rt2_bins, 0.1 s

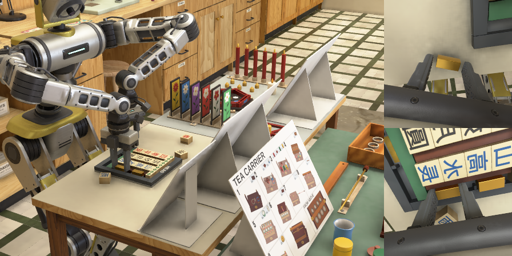R 385 -110 33, 0 0 -100, 99 10 0, 35. L 259 77 27, 0 0 -100, -27 -96 0, 47. Base. Camera 1510 -1317 879, -53 75 -40, 82 58 0

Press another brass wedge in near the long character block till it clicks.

0 128 128 127 128 128 128 192 128 128 128 128 128 128 146 128 128 128
